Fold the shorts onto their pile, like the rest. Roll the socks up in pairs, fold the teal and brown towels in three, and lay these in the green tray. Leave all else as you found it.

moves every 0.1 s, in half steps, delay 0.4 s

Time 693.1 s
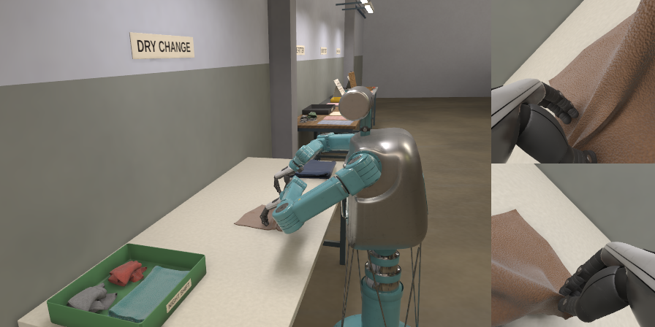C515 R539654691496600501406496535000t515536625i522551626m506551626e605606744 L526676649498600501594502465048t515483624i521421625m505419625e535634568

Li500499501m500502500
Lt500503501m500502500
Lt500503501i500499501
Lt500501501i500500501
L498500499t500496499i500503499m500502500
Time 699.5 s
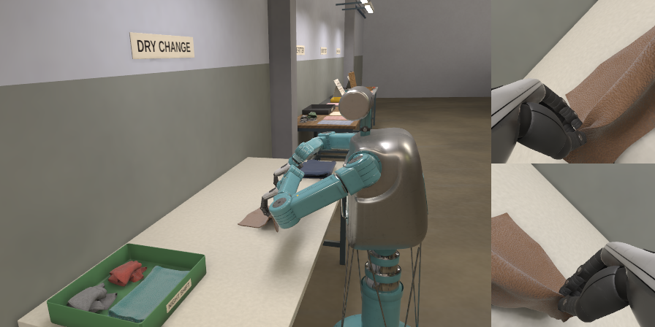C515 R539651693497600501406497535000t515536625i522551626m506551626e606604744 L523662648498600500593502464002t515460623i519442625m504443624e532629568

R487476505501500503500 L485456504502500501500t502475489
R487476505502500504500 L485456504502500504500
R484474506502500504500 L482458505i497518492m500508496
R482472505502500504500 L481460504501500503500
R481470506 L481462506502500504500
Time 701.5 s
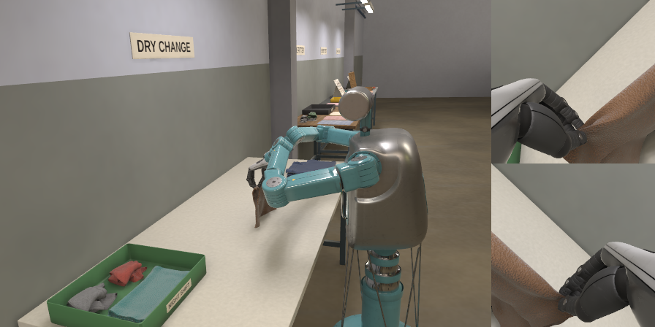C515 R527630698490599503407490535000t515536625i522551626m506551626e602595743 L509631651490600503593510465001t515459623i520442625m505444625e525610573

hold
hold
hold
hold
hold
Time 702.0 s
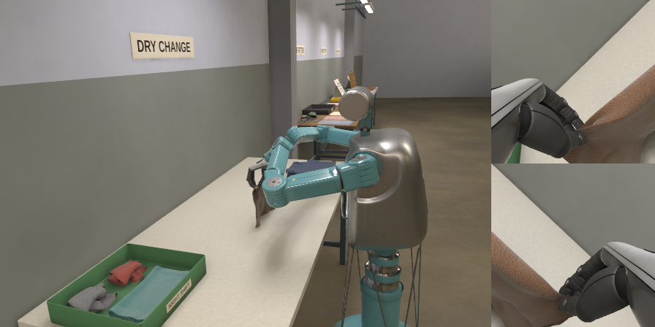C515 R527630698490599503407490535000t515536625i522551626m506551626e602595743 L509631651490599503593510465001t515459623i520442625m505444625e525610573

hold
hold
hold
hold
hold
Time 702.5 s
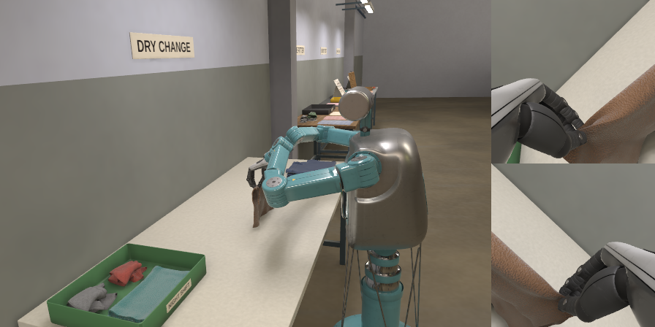C515 R527630698490599503407490535000t515536625i522551626m506551626e602595743 L509631651490600503593510465001t515459623i520442625m505444625e525610573

hold
hold
hold
hold
hold
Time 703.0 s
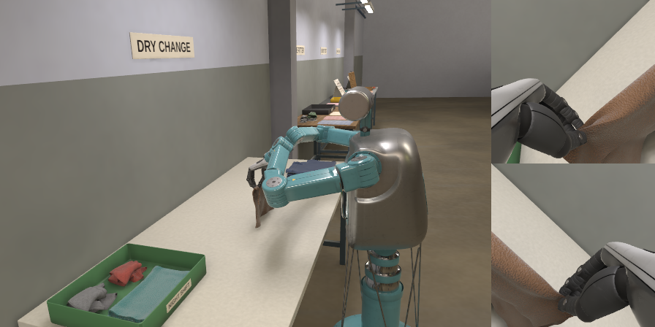C515 R527630698490599503407490535000t515536625i522551626m506551626e602595743 L509631651490600503593510465001t515459623i520442625m505444625e525610573

hold
R493490500502500501500e497488498 L494490498501498503500
R485478497 L485478497502498504500
R479470495502498504500 L479470495502500504500
R476470496502498504500 L477468494502500504500
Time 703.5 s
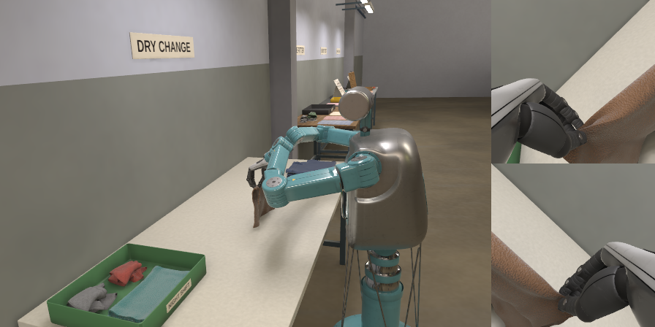C515 R527630698490599503407490535000t515536625i522551626m506551626e602595743 L509631651490599503593510465001t515459623i520442625m505444625e525610573

R473464496502500504500 L475462495502500504500
R473462494502500504500 L472460495502500504500
R471460492503500507500 L470458494503498507500
R468460493503500507500 L470458491503498507500
R468460493503498507500 L470458491503500507500
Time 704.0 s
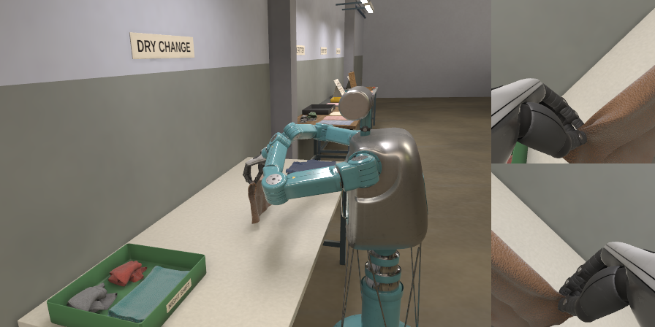C515 R522624698488599505407487534000t515536624i522551626m506551626e600592742 L504624650487599504593513466001t515459623i520442625m505444625e525607572

R468460493503498507500 L467458492503500507500
R470460491503500507500 L467462492503500507500
R470462491503500507500 L470462491503500507500
R470464491503500507500e484476481 L471466490503500507500
R472468491503500507500 L474468492503500507500
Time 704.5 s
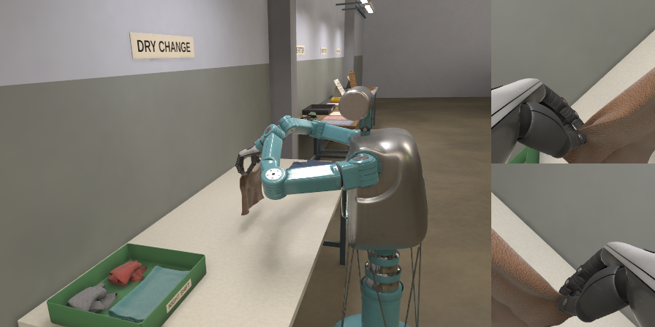C515 R513613696483598507407482533000t515537624i522551626m506551626e594587738 L496613648482598506592519466001t515459623i520442625m505444625e524602571

R476472493501500506500 L476472493501500506500
R482478495501500506500 L480476494502500504500
R489486498 L488486497
hold
hold
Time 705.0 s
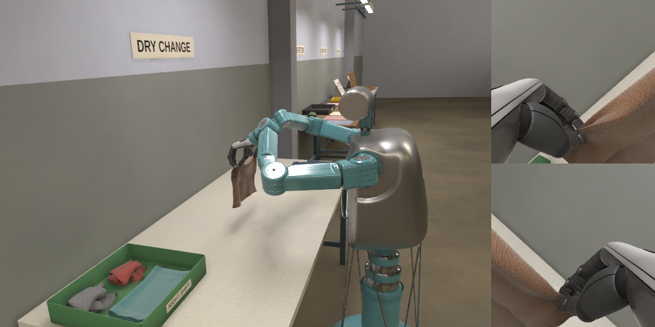C515 R506604694478597509409477533000t515537624i522551626m506551626e589582733 L489604646477597508591524467001t515459623i520442625m505444625e523597569

hold
hold
hold
hold
B500501500
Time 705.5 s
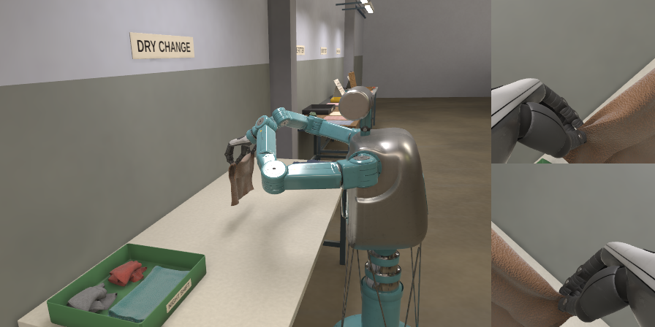C515 R503601693476597509409474533000t515537624i522551626m506551626e588581731 L486601646476597509591526467001t515459623i520442625m505444625e523596569

B500504500
B500511500
R498500499 B501518500
B501525500
B501532500
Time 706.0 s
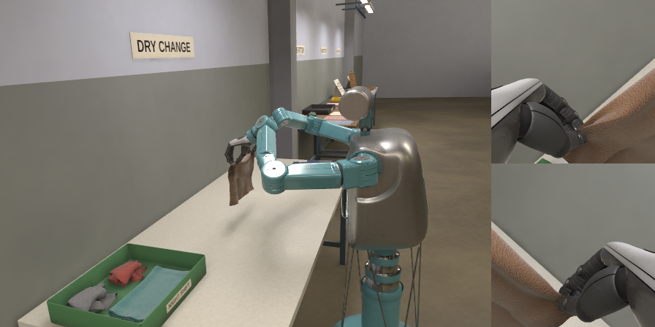C515 R503601693476597509409474533000t515537624i522551626m506551626e588581731 L486601646476597509591526467001t515459623i520442625m505444625e523596568

B501538499
B501543499
B502548500
B502554500
B502558499
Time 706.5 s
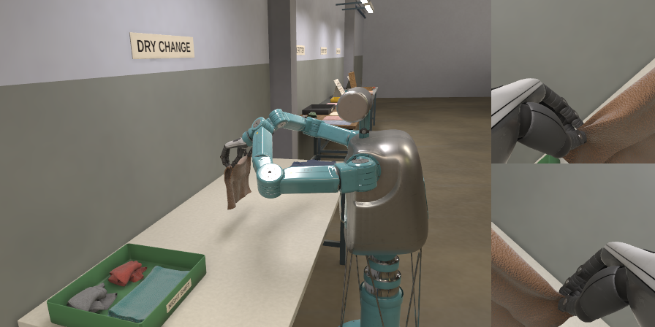C515 R498601681476597509409474533000t515537624i522551626m506551626e584581721 L481601634476597509591526467001t515459623i520442625m505444625e519596558

B502562499
B502565500
B502567500
B502569499
B502571499
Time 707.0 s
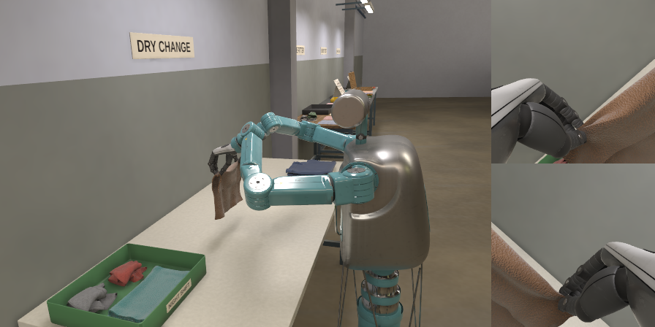C515 R488601655476597509409474533000t515537624i522551626m506551626e573581695 L470601607476597509591526467001t515459623i520442625m505444625e508596533

B502572499
B503572499
B503571500
B502570500
B502568499
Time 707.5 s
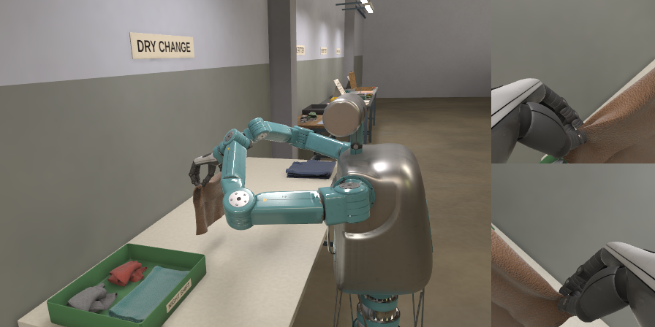C515 R474601620476597509409474533000t515537624i522551626m506551626e560581661 L456601573476597509591526466001t515459623i520442625m505444625e494596499

B502565499
B502562500
B502558500
B502554499
B501549499
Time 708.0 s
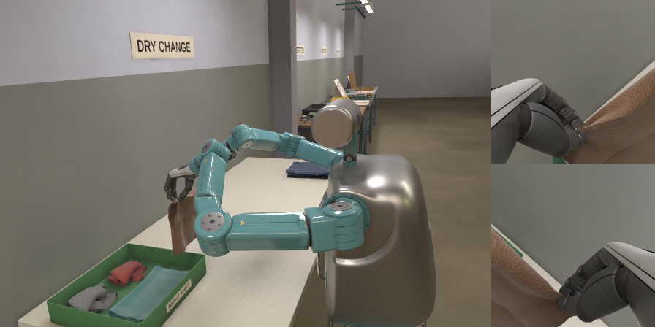C515 R459601584476597509409474534000t515537624i522551626m506551626e545581625 L441601537476597510590526466001t515459623i520442625m505444625e479596463

B501543500
B501537500
B501532500
B501526499
B501518500
